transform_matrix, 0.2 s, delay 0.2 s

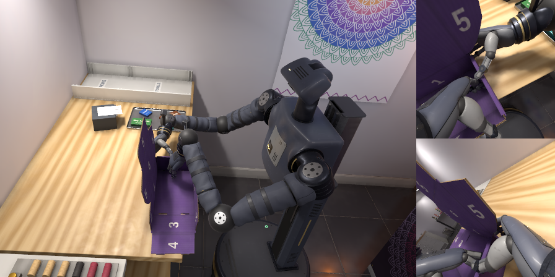R 553 -109 925, -32 92 -22, 94 27 -21, 76, tips 18 1 124, 21 92 125, 4 92 125, -13 93 122, -28 94 107. L 447 -94 899, -51 -19 -84, -86 15 49, 96, tips 15 13 123, 24 -99 125, 4 -107 125, -12 -106 122, -28 -104 102. Base. Camera 587 858 1834, -18 -76 -62, -98 15 9
right matrix: 0.137 0.939 -0.316 0.553 0.271 0.271 0.924 -0.109 0.953 -0.212 -0.217 0.925; gripper: 0.076; thumb: 0.018 0.001 0.124; index: 0.021 0.092 0.125; middle: 0.004 0.092 0.125; ring: -0.013 0.093 0.122; little: -0.028 0.094 0.107
left matrix: -0.034 -0.858 -0.513 0.447 -0.970 0.153 -0.190 -0.094 0.242 0.491 -0.837 0.899; gripper: 0.096; thumb: 0.015 0.013 0.123; index: 0.024 -0.099 0.125; middle: 0.004 -0.107 0.125; ring: -0.012 -0.106 0.122; little: -0.028 -0.104 0.102
base: 0.000 0.000 0.000

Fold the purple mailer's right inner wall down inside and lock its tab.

right matrix: 0.124 0.942 -0.311 0.553 0.269 0.270 0.925 -0.109 0.955 -0.199 -0.220 0.919; thumb: 0.014 0.002 0.124; index: 0.020 0.092 0.125; little: -0.028 0.095 0.107
left matrix: -0.035 -0.856 -0.516 0.447 -0.969 0.154 -0.190 -0.094 0.243 0.493 -0.835 0.898; thumb: 0.015 0.012 0.123; index: 0.022 -0.095 0.127; middle: 0.004 -0.107 0.126; ring: -0.014 -0.109 0.121
